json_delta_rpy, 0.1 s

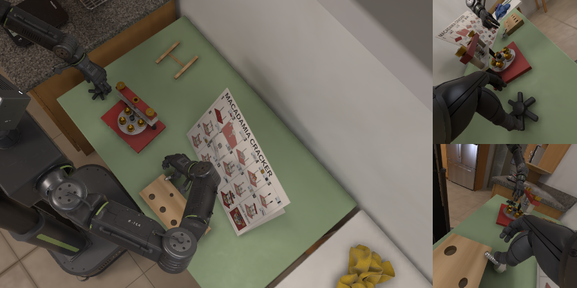R 355 -249 85, -34 16 -93, 15 98 12, 27, tips 12 19 104, 20 59 105, 5 59 105, -8 34 56, -18 33 50. L 373 185 56, 0 0 -100, -29 96 0, 72, tips 13 3 105, 20 -82 105, 5 -82 105, -8 -34 55, -18 -33 50. Base. Camera 155 -612 1550, 25 21 -94, 74 -67 4

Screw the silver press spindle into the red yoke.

{"right": {"position": {"x": -0.9, "y": -0.1, "z": -2.0}, "rotation": {"roll": -0.1, "pitch": 0.4, "yaw": -0.6}, "grip": 0.33}, "left": {"grip": 0.88}}
